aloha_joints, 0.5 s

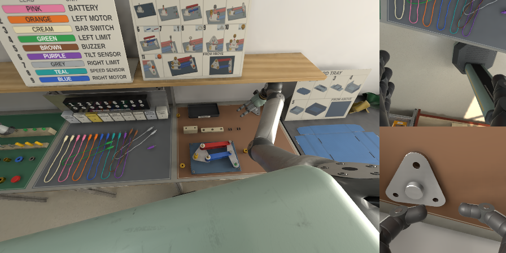R joints 30 15 38 72 -24 -90 -120, 601 -559 835, 25 -5 -97, -21 97 -11, 36, tips 0 -28 129, 23 103 129, 0 26 130, -23 97 134. L joints 9 139 5 117 -77 50 -149, 362 427 1245, 0 0 -100, 0 -100 0, 126, tips 0 76 145, 23 -74 147, 0 -74 147, -23 -74 147. Torso joints 764. Base. Head -13 56. Camera 123 -16 1479, 54 -13 -83, -22 -97 0
[0.162, 2.424, 0.096, 2.045, -1.348, 0.869, -2.593, 1.00, 0.000, 0.076, 0.145, 0.023, -0.074, 0.147, 0.000, -0.074, 0.147, -0.023, -0.074, 0.147, 0.515, 0.255, 0.664, 1.257, -0.412, -1.579, -2.097, 0.29, 0.000, -0.028, 0.129, 0.023, 0.103, 0.129, 0.000, 0.026, 0.130, -0.023, 0.097, 0.134, 0.764, 0.000, 0.000, 0.000, -0.227, 0.976]

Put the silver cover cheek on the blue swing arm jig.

[0.164, 2.424, 0.095, 2.046, -1.349, 0.869, -2.594, 1.00, 0.000, 0.076, 0.145, 0.023, -0.074, 0.147, 0.000, -0.074, 0.147, -0.023, -0.074, 0.147, 0.798, 0.531, 0.423, 0.624, -0.615, -1.529, -2.510, 0.29, 0.000, -0.028, 0.129, 0.023, 0.102, 0.129, 0.000, 0.026, 0.130, -0.023, 0.102, 0.129, 0.764, 0.000, 0.000, 0.000, -0.225, 0.976]
